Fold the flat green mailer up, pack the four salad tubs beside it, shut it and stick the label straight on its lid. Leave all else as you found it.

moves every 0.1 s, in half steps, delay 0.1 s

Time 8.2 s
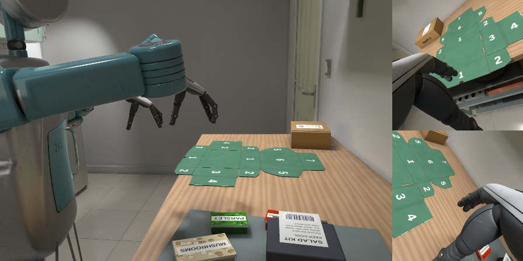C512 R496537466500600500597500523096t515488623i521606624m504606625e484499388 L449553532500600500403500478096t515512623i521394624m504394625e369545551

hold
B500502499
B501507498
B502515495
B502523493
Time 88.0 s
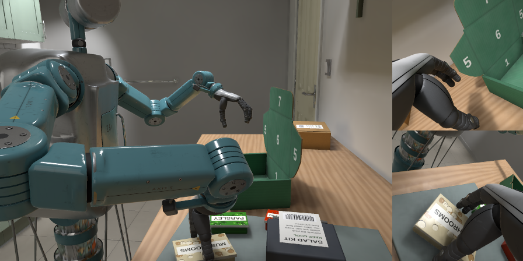C512 R501585380500600500479500598092t515493625i521600626m504600626e443527335 L535551524512593466409524534069t515495625i521411625m504411625e452548577

Rt500511500i500490500m500489500
Rt500510500i500490500m500488500
Rt500510500i500491500m500495500
Rt500500499i500502500m500500499
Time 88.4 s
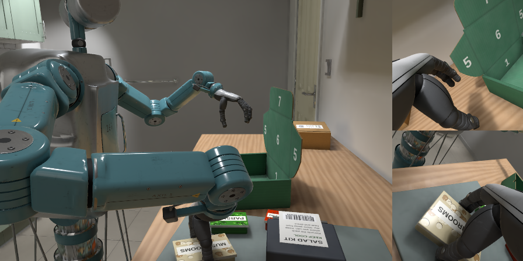C512 R500587380500600500479500598067t515505625i521587626m504587626e443528335 L535551524512593466409524534069t515495625i521411625m504411625e452548577

Rt500505500i500501500m500500499
Rt500508500i500498500m500498499
R501494502t500510501i500495500
R503472508t500510500i500493500m500494500
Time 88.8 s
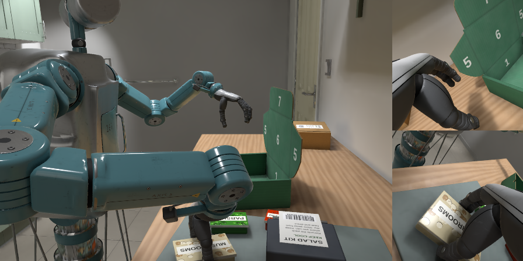C512 R501587380500600500479500598066t515507625i521588626m504588625e443528335 L535551524512593466409524534069t515495625i521411625m504411625e452548577

R506450519
R516444541501502502500
R527450563501504502500
R535456579500506500500
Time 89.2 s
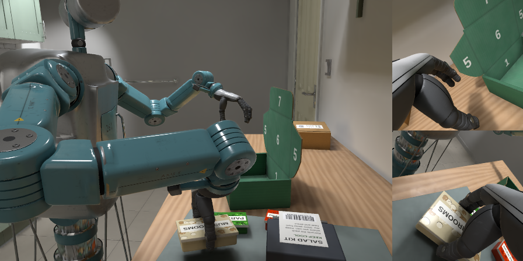C512 R503577386500600500480500598064t515507625i521587626m504587625e446527336 L535551524512593466409524534069t515495625i521411625m504411625e452548577

R536458589500506500500e560526535
R535460594500506500500
R536462596502506499500
R535468598502506499500
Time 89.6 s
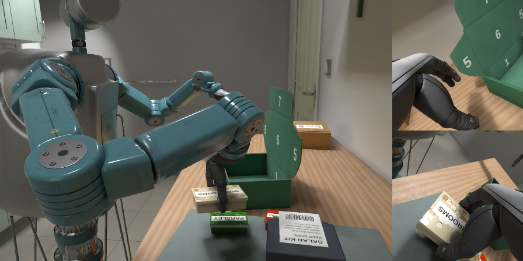C512 R512567408500600500485500599064t515507625i521587626m504587625e462535347 L535551524512593466409524534069t515495625i521411625m504411625e452549577

R533474599
R533482601500504500500
R536490602
R538498601501504497500
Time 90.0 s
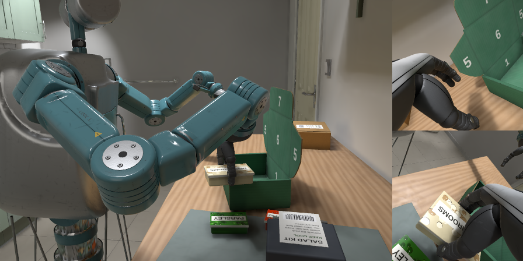C512 R519563430499600499488501599064t515507625i521587626m504587625e477538362 L535551524512593466409524534069t515495625i521411625m504411625e452548577

R540500601501506497500
R540502601502506499500
R541502598502506499500
R541504598501508497500
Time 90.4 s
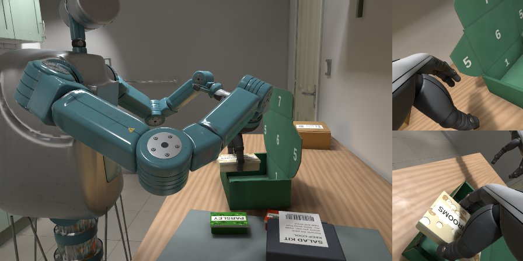C512 R528564452499600500492500600064t515507625i521587626m504587625e487538380 L535551524512593466409524534069t515495625i521411625m504411625e452548577

R541504598499508498500
R543506598500506500500
R541504592502506499500
R525504557
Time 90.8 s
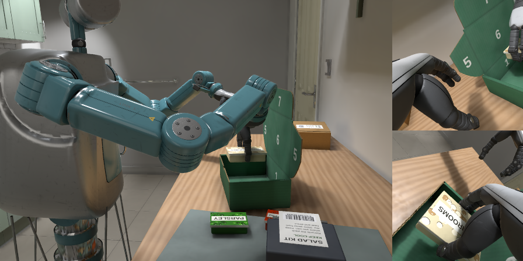C512 R536565470499600499496501600064t515507625i521587626m504587625e493536395 L535551524512593466409524534069t515495625i521411625m504411625e452548577

hold
R502500499
hold
R500506500
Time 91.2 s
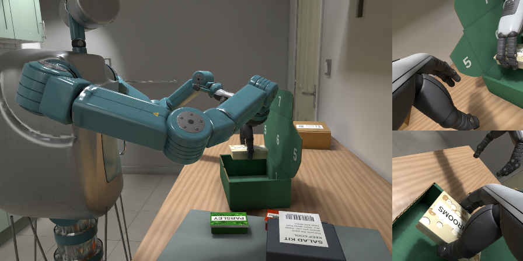C512 R538565475499600500498500600064t515507625i521587626m504587625e494534402 L535551524512593466409524534069t515495625i521411625m504411625e452549577

R499530498499498498500
R501556497
R502566499500498500500
R500566500e490522501
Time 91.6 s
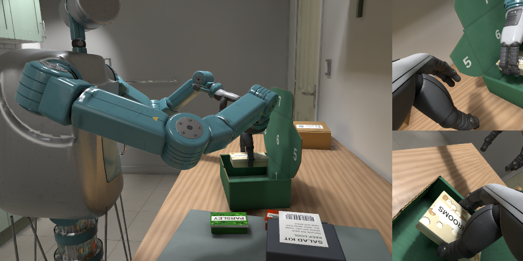C512 R538573475500600500497500600064t515507625i521587626m504587625e493537402 L535551524512593466409524534069t515495625i521411625m504411625e452549577

R498560501e492520501
R499554498e491520503
R500540500e493516504
R500526500t499507500i500496500m500497500e495510504
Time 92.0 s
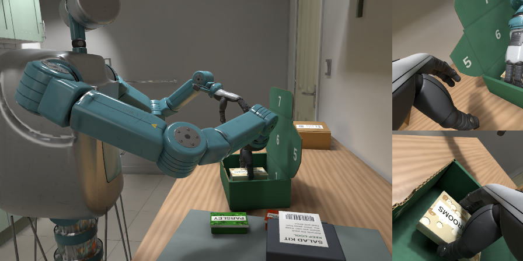C512 R538586475500600500496500600064t515507625i521587626m504587625e491542403 L535551524512593466409524534069t515495625i521411625m504411625e452549577

R500514500t500502500i500499500m500499500e498504501
R500506500t500499500i500501500m500501500
Rt500499500i500501500m500501500
Rt500498500i500502500m500502500
Rt500498500i500503500m500503500
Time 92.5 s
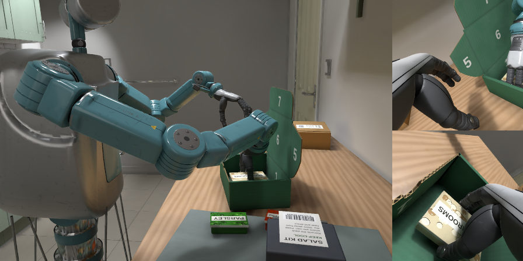C512 R538588475500600500496500600069t515505625i521589626m504589626e490543403 L535551524512593466409524534069t515495625i521411625m504411625e452549577

Rt500494500i500506500m500506500
hold
Rt500496500i500502500
hold
Ri500500499
R500496500
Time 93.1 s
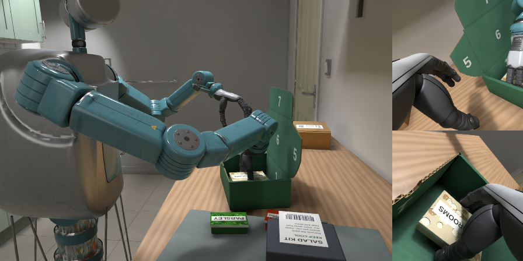C512 R538589475500600500496500600079t515499625i521593626m504594626e490543403 L535551524512593466409524534069t515495625i521411625m504411625e452549577

R499472498i500501500
R500448494
R499440479501500502500
R498446461501502504500
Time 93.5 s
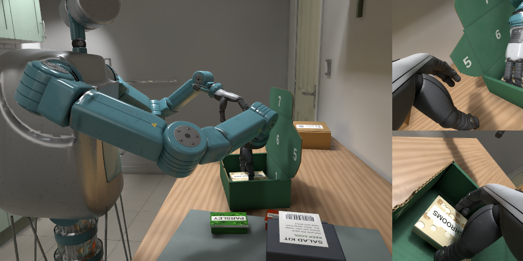C512 R538581474500600500496500600080t515499625i521594626m504594625e491541402 L535551524512593466409524534069t515495625i521411625m504411625e452549577

R496446438500504506500
R493444420501504508500
R487448410501504510500
R481460405499504511500
